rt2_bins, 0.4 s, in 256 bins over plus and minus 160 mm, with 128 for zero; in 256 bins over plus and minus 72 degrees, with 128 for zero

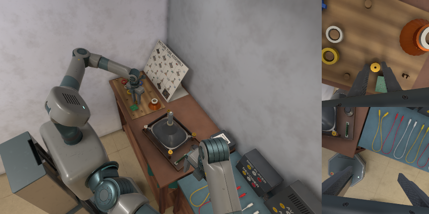R 348 -399 379, 0 0 -100, 0 -100 0, 128. L 556 374 30, 0 0 -100, 27 -96 0, 35. Base. Camera 54 -508 1144, 42 50 -76, 78 -63 2

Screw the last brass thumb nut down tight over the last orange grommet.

0 128 128 128 128 128 128 0 128 128 128 128 128 128 225 128 128 128
